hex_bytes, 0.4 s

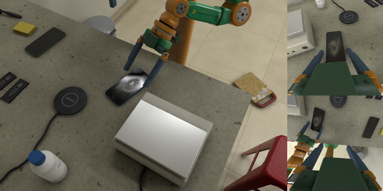R -126 347 535, 0 100 0, -86 0 51, 80. L -33 543 425, -51 70 -50, -69 1 73, 80. Camera 572, -2 84 54, 100 2 0

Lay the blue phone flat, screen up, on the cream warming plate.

7FF7FC7FF8008008000007967FE8677EC8097EC000
